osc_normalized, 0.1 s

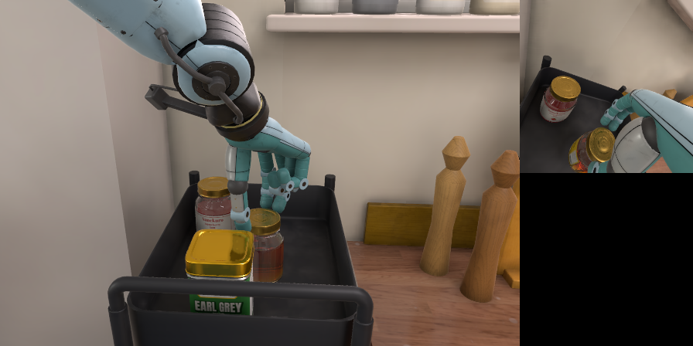R 362 -681 793, -1 0 -100, 44 -90 0, 62, tips 18 16 148, 29 96 149, 7 96 149, -12 48 78, -25 47 71. Camera -78 -390 1069, 77 -51 -38, -55 -83 0

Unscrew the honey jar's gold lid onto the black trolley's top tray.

[-0.005, 0.003, -0.007, 0.000, 0.000, 0.000, -0.10, 0.000, 0.000, 0.000, 0.000, 0.000, 0.000, 0.000, 0.000, 0.000, 0.000, 0.000, 0.000, 0.000, 0.000, 0.000]
